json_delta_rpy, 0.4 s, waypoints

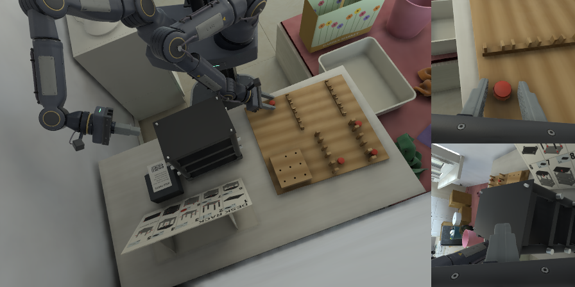R 542 -136 359, 0 88 -48, 47 -42 -77, 0. L 282 285 29, -6 77 -64, 100 7 0, 40. Base. Camera 852 252 1092, -34 -17 -93, -5 98 -17

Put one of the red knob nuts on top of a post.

{"left": {"position": {"x": -0.5, "y": -0.4, "z": 0.0}, "grip": 0.03}}
